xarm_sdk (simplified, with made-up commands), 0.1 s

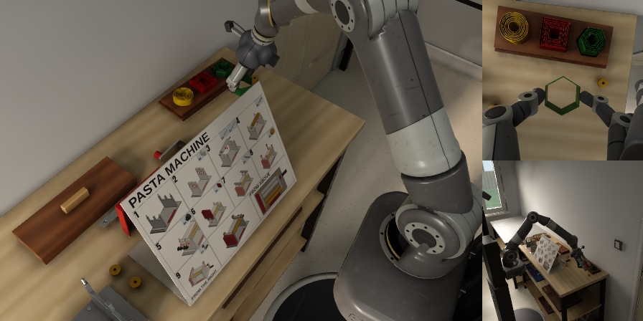R 624 -302 101, 29 -5 -96, -8 -100 3, 56, tips 0 -41 176, 30 116 164, 0 38 178, -30 117 163. Base. Camera 199 518 915, 27 -55 -79, -86 -50 5
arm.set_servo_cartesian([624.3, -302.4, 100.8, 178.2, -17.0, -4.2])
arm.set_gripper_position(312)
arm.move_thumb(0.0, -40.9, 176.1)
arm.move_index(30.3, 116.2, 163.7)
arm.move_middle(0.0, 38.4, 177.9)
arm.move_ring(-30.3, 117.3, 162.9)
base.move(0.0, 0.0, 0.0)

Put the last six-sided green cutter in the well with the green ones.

arm.set_servo_cartesian([652.9, -321.9, 108.7, 178.2, -17.0, 2.3])
arm.set_gripper_position(231)
arm.move_thumb(0.0, -38.2, 175.9)
arm.move_index(30.3, 115.8, 164.4)
arm.move_middle(0.0, 34.7, 177.4)
arm.move_ring(-30.3, 115.7, 164.7)
base.move(0.2, 0.0, 0.0)
